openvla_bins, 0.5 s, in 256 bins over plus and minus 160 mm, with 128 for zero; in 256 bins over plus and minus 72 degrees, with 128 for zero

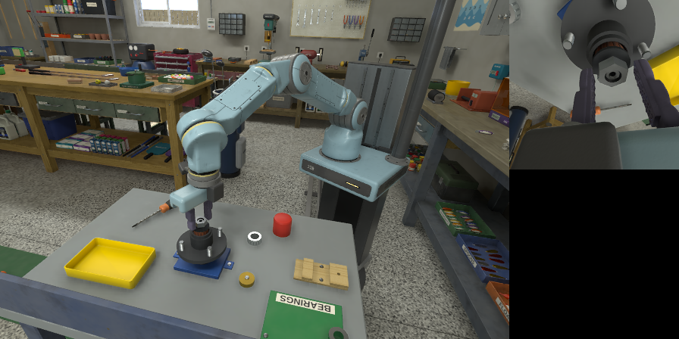R -111 104 613, -4 89 45, -61 34 -72, 37. Camera 505, 3 -89 -46

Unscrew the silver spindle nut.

133 134 116 124 219 174 131
